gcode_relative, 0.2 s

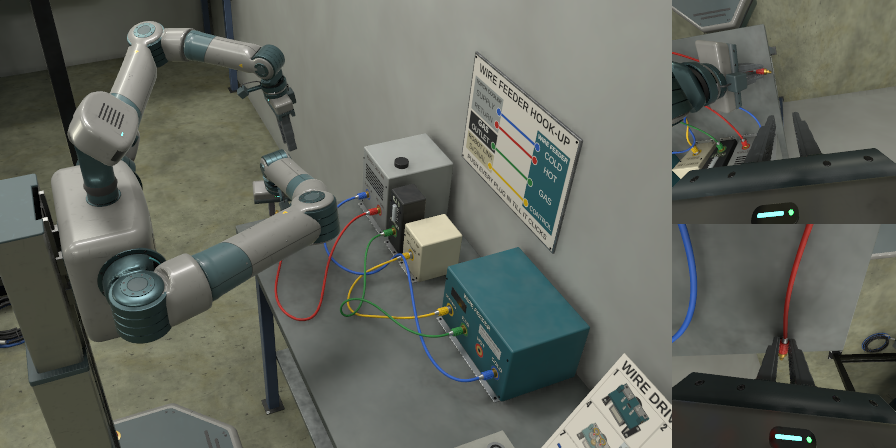R 510 329 25, 8 33 -94, -97 23 0, 16. L 575 396 228, 19 0 -98, 0 100 0, 32. Base. Camera 51 -1278 1364, 29 72 -63, 93 -37 0

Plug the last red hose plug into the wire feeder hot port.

T1 G91 G1 X3.0 Y-11.6 Z41.9 A0.0 B0.0 C-2.1 S0.0
T2 G91 G1 X-0.4 Y-0.2 Z0.3
